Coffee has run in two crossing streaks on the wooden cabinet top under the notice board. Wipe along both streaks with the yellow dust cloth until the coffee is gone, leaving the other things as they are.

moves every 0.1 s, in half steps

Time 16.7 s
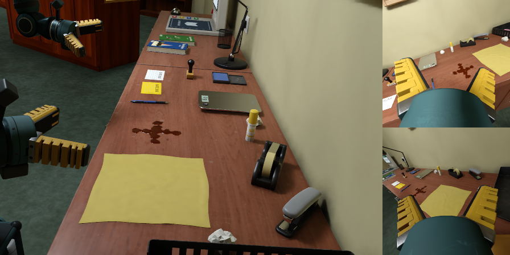C526 R457566380577513562562508422087e386482345 L433561515598510481479540411087e362475527

hold
L511504494499500503500
L526508484499500507500
L541514465498498514500
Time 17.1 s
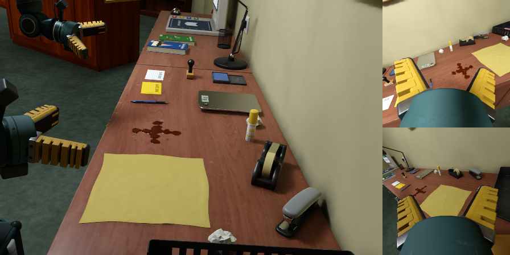C526 R457566380577513562562508422087e386482345 L437562513597514482478538410087e363475527

L555520445498498522500
L558524429497498524500
L555526420498498526500
L550528411497498529500
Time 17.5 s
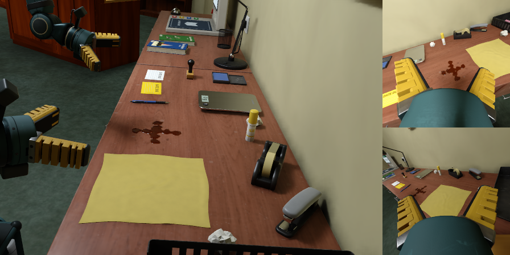C526 R457566380577513562562508422087e386482345 L450568497594531482472532409087e372476522

L545526409496498527500
L533522424496498522500e542498451
L522516450499498516500e535486432
L515510468501498511500e527480418
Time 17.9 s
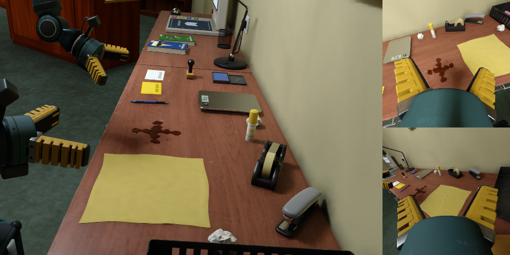C526 R458566380577513562562508422087e386482345 L456572482588544483469525408087e381475510

L512506471499498507500e524482416
L512506471497500508500e520486417
L514508470498500510500e515490425
L516512465499498512500e515496416
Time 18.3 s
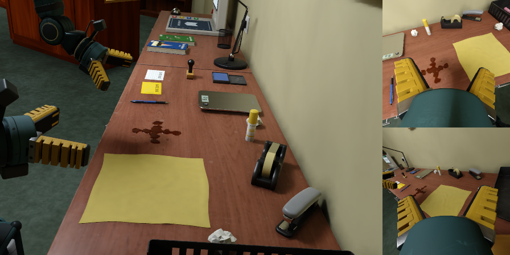C526 R457566380577513562562508422087e387482345 L459574476585550482468522408087e386472493

L521516449498498514500e517500394
L525518435499498516500e515504386
L529524422499498521500e514512389
L533530415497498524500e513520403
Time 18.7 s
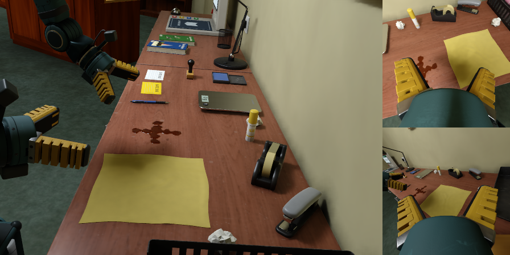C526 R457566380577513562562508422087e387482345 L465579461578561482467516407087e390473470

L533534408496498527500e514526409
L533538408498498526500e516532422
L534540410498498526500e522536439
L534544413496498527500e529540460
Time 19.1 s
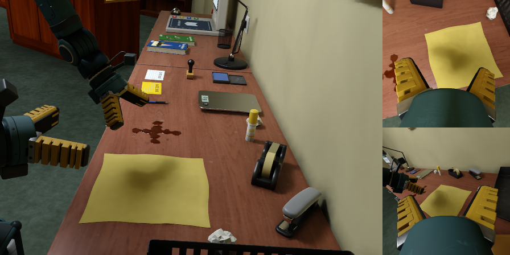C526 R457566380577513562562508422087e386482345 L473588441564575482466506406087e394480453

L534548417497498524500e538546478
L534556426498498522500e548552493
L530554444498498514500e545552495
L523548466
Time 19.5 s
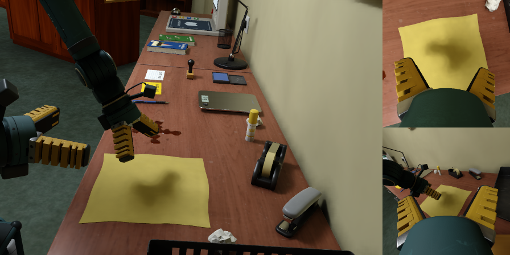C526 R458567380577513562562508422087e386482345 L481600426554582482467501406087e403491449

L513532482
L506514495
hold
hold
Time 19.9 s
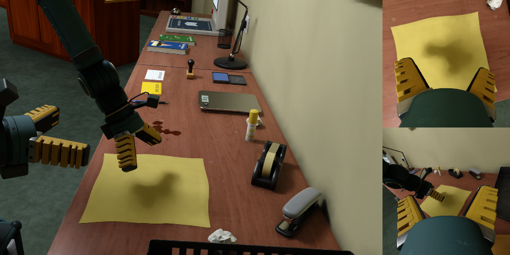C526 R458566380577513562562508422087e386482345 L482603425554582481467500406087e406496447

L500502500
L507520496
L517540493
L520556494
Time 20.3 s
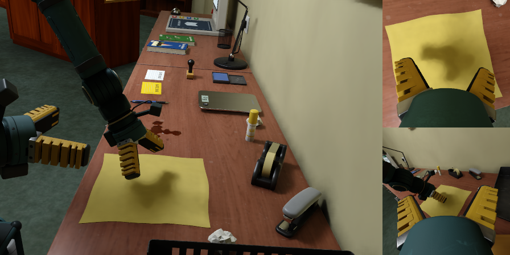C526 R458566380577513562562508422087e386483345 L484609424554582481467500406087e408499446

L517562493
L512548496
L505536497
L502526499
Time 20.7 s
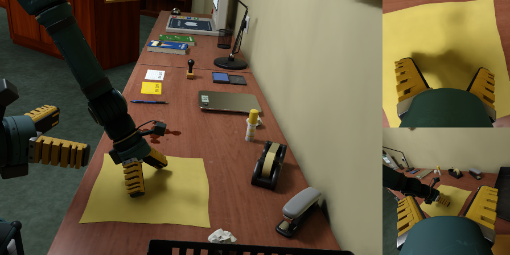C526 R458566380577513562562508422087e386482345 L486619423554582481467500406087e412509442

L500520500500500500491
L498514501
L498512501500500500490
hold
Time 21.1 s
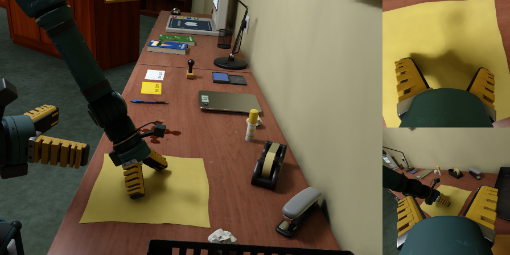C526 R457566380577513562562508422087e386483345 L486619423554582481467500406086e412510442

L498510501
L498508501501500502490
L500504500501500502490
L501504502501500502490
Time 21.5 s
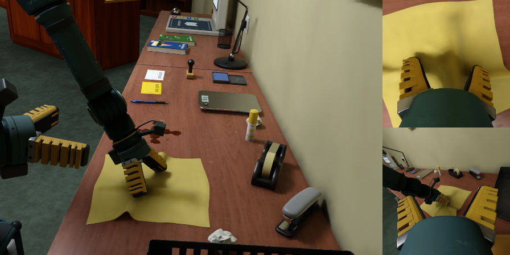C526 R457566380577513562562508422087e386483345 L486618423554582481467500406074e412509442

L501504502500500500490
L499506503500500500490
L498506501500500500490
L496508502501500502490
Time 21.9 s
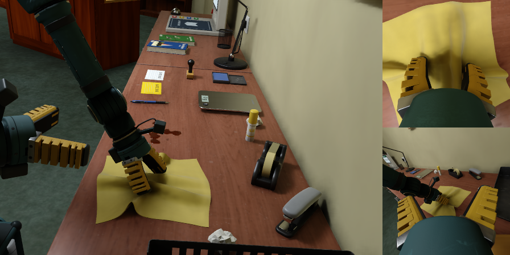C526 R457566380577513562562508422087e386483345 L486617423554582481467500406060e412509442

L496508502501500502490
L496510502501500502490
L498510501500500500490
L498510501500500500490
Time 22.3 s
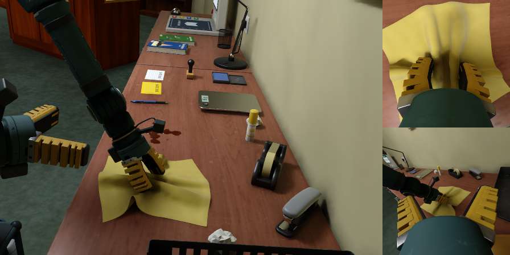C526 R457566380577513562562508422087e386483345 L486617423554582481466500406045e411508442

L498508501501500502490
L498508501501500502490
L499506503501500502490
L498506501501500502490
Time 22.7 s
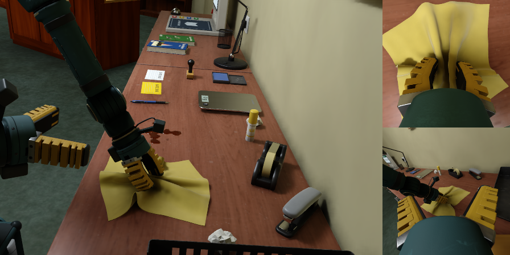C526 R457566380577513562562508422087e386483345 L486617424554582481466500406030e411508442

L500504500500500500490
L500502500500500500490
L498498501500500500490
L499492503500498500490
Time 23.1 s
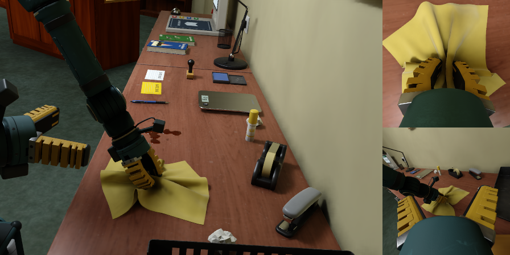C526 R458566380577513562562508422087e386483345 L486616424554582481466500406015e411508442

L501484502500498500491
L500476500501500502493
L499466503501500502495
L500448509
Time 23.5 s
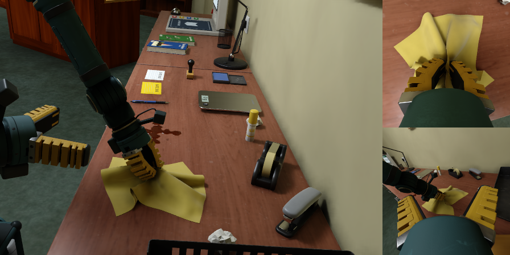C526 R458566380577513562562508422087e386482345 L486610424554582482467500406005e410504445

L499432516500498500500
L498424530500494500500
L497422542498492501500
L496428554499492503500
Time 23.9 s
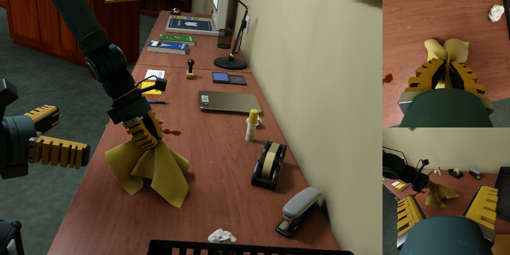C526 R457566380577513562562508422087e386483345 L485593432554582484472500404005e405491455

L497438564501490502500
L497454560500490500500
L497468547500492500500
L499486525501494502500
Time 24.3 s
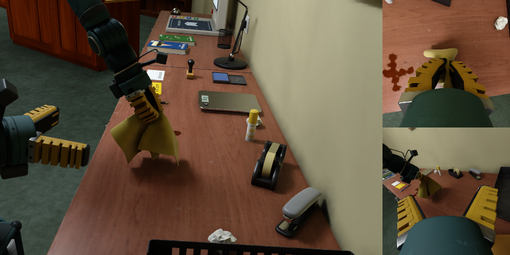C526 R457566380577513562562508422087e386483345 L484584443555583488478500402005e401484467

L500496509
hold
hold
hold
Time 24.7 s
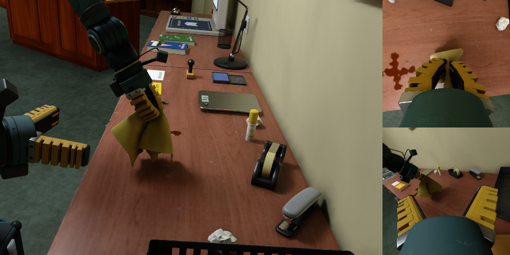C526 R457566380577513562562508422087e386483345 L484584444555583488479500402005e401483467

hold
hold
hold
hold
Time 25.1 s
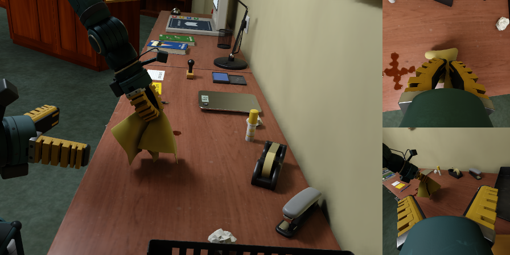C526 R457566380577513562562508422087e386482345 L484584444555583488479500402005e401483467

hold
hold
hold
hold
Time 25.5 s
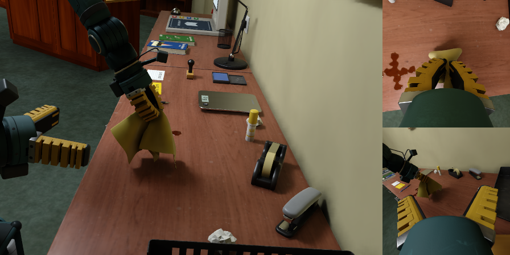C526 R458566380577513562562508422087e386483345 L484584444555583488479500402005e401483467

hold
hold
hold
hold
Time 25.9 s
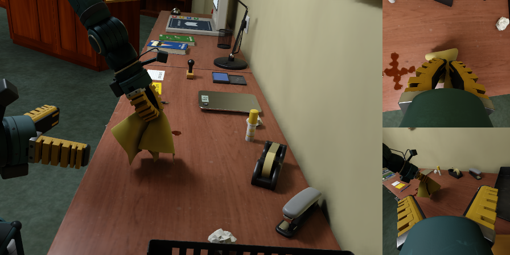C526 R458566380577513562562508422087e386483345 L484584444555583488479500402005e401483467

hold
hold
hold
hold
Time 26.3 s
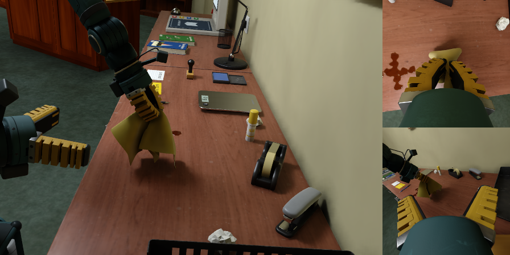C526 R458566380577513562562508422087e386483345 L484584444555583488479500402005e401483467

hold
hold
hold
hold
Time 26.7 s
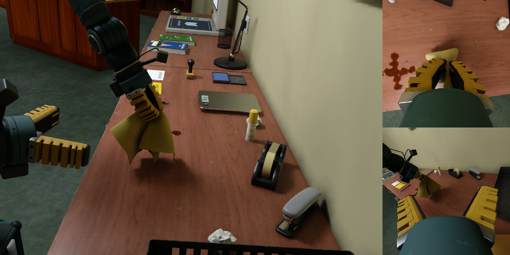C526 R458566380577513562562508422087e386483345 L484584444555583488479500402005e401483467

hold
hold
hold
hold
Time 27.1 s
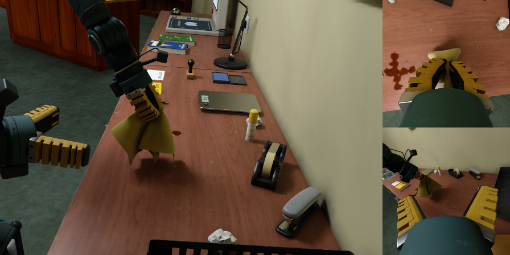C526 R458566380577513562562508422087e386483345 L484584444555583488479500402005e401483467

hold
hold
hold
hold
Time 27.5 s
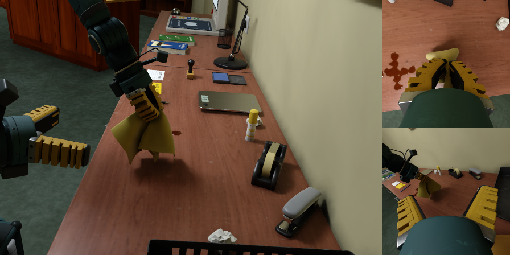C526 R458566380577513562562508422087e386483345 L484584444555583488479500402005e401483467

hold
hold
hold
hold
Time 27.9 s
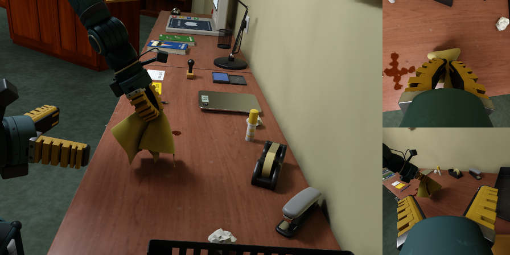C526 R458566380577513562562508422087e386483345 L484584444555583488479500402005e401483467

hold
hold
hold
hold
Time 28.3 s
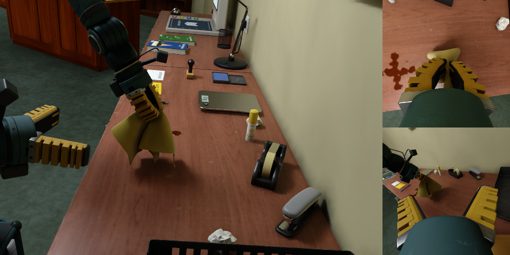C526 R458566380577513562562508422087e386483345 L484584444555583488479500402005e401483467

hold
hold
hold
hold
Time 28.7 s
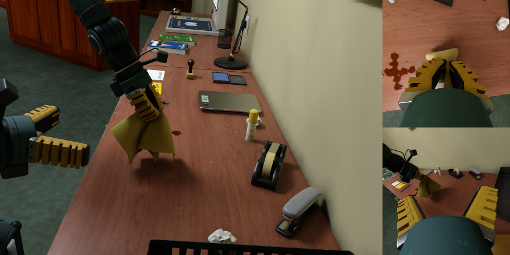C526 R458566380577513562562508422087e386483345 L484584444555583488479500402005e401483467

hold
hold
hold
hold
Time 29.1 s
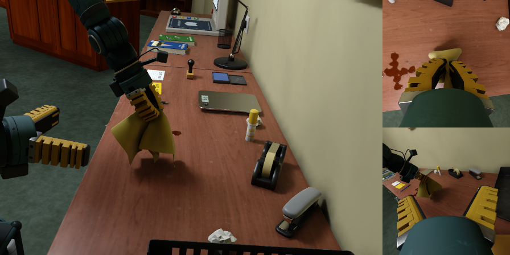C526 R458566380577513562562508422087e386483345 L484584444555583488479500402005e401483467

L501504502
L501526511500498500500
L499552523500496500500
L499576537500494500500
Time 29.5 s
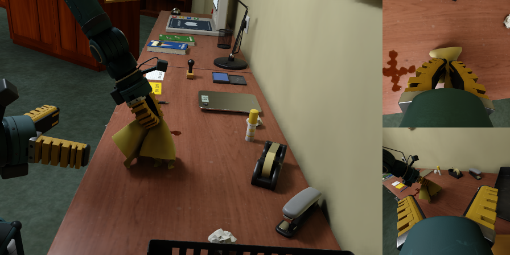C526 R457566380577513562562508422087e386483345 L484592447555583489481500402005e403486465

L499590546500492500500
L499592555500490500500
L499584559500488500500e535558475
L498570562500488500500e531550491
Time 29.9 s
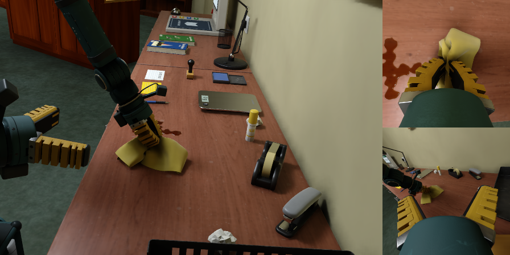C526 R458566380577513562562508422087e386483345 L484611459555583493489500401005e411498457

L498556562502488499500e526542502
L498534562502488499500e518526513
L497518564500488500500e513514520
L498512571501486502500
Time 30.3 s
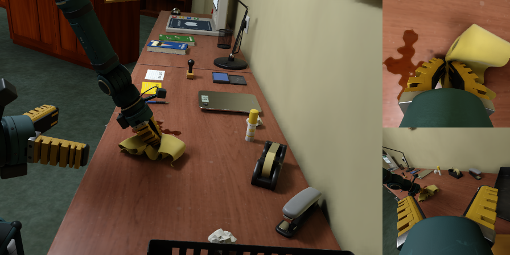C526 R457566380577513562562508422087e386482345 L484616473556583498497499400005e415503460

L499512572501486502490
L500512570503486501500
L497512569504488503500
L498512571504488503500
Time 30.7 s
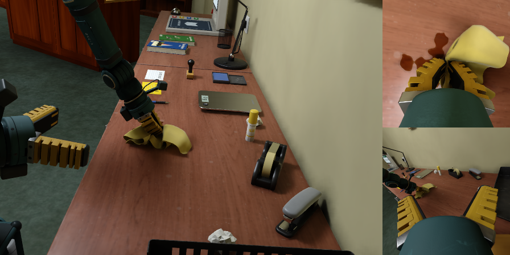C526 R457566379577513562562508422087e387483345 L484616487556583503507499400002e416504468

L500512574503486501500
L500512574503486501500
L499512572503486501500
L498510573503486501500
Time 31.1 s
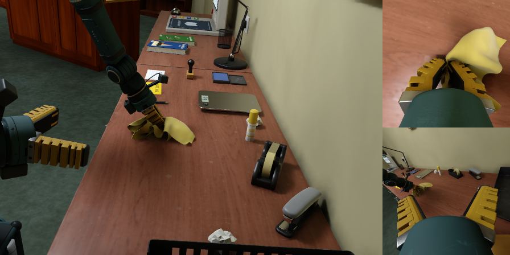C526 R457566380577513562562508422087e387482345 L484617501556582509517499401002e417504476

L497510572504488503500
L496510570501488502500
L494510566501488502500
L485510562503488501500
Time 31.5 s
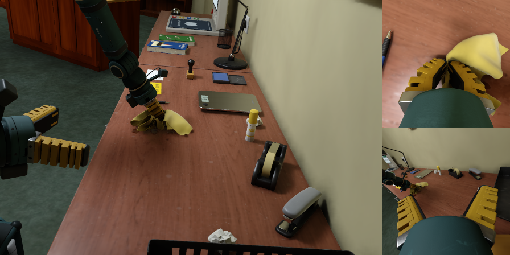C526 R457566380577513562562508422087e386482345 L482617515555583514526499403002e417505485

L478510552503490501500
L476510549502490504500
L480510549502490504500
L504510538
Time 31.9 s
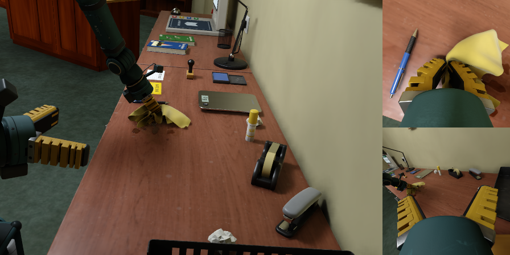C526 R457566380577513562562508422087e386482345 L479617524554583517532499405002e416505488

L529510525503498501500
L544508515502500499500
L550508505
L551508498502502499500
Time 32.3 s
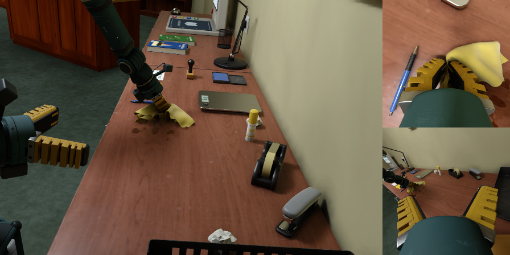C526 R457566380577513562562508422087e386482345 L487617527554582518532500405002e417508495

L551508494501504497500
L553508488501504497500
L549508481502506499500
L543510473502506499500
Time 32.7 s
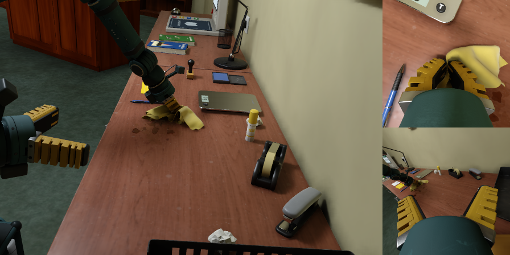C526 R457566380577513562562508422087e386482345 L497617524556581516528500404002e418512499

L540510468501506497500
L535510459499508498500
L532510454500508500500
L527510448502508499500
